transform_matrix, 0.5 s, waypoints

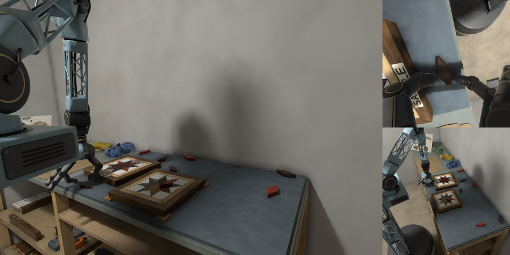R 483 251 42, -4 2 -100, -86 51 4, 38, tips 0 -32 157, 30 124 157, 0 30 160, -30 125 157. Base. Camera -181 -535 420, 92 36 -17, 36 -93 -4
matrix: -0.510 -0.860 -0.036 0.483 -0.860 0.509 0.019 0.251 0.002 0.040 -0.999 0.042; gripper: 0.038; thumb: 0.000 -0.032 0.157; index: 0.030 0.124 0.157; middle: 0.000 0.030 0.160; ring: -0.030 0.125 0.157
base: 0.000 0.000 0.000

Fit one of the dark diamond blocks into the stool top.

matrix: -0.510 -0.860 -0.036 0.484 -0.860 0.510 0.019 0.250 0.002 0.040 -0.999 0.027; gripper: 0.026; thumb: 0.000 -0.027 0.157; index: 0.030 0.124 0.158; middle: 0.000 0.022 0.160
